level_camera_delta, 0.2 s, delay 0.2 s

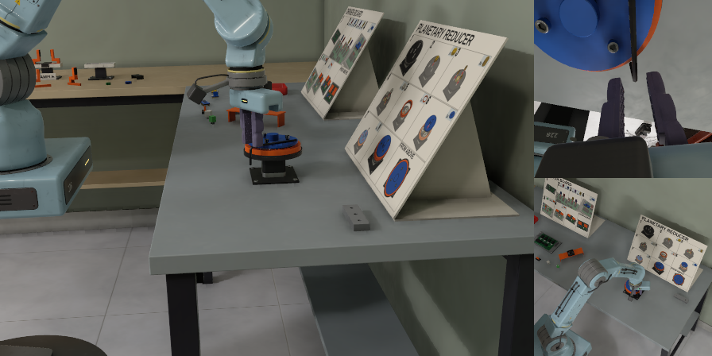R -37 262 1107, 1 100 0, 58 -1 -82, 21. Camera 349, -1 29 96, 100 2 0

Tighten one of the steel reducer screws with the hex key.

R498500500
